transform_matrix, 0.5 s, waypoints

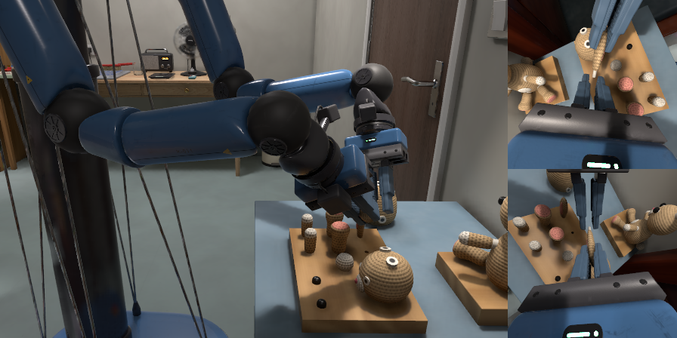R 618 12 916, 30 65 -70, 85 14 50, 12. L 618 83 898, 33 -51 -79, -94 -10 -32, 14. Base. Camera 794 -542 1188, -53 78 -34, 83 56 0
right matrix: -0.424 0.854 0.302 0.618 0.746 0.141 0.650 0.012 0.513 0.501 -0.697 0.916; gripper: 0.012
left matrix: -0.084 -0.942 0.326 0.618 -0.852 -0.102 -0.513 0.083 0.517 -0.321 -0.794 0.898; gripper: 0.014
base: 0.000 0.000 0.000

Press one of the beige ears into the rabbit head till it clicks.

right matrix: -0.425 0.853 0.301 0.618 0.746 0.142 0.651 0.012 0.512 0.502 -0.697 0.916; gripper: 0.000
left matrix: -0.082 -0.942 0.327 0.616 -0.852 -0.104 -0.513 0.094 0.517 -0.321 -0.794 0.899; gripper: 0.027
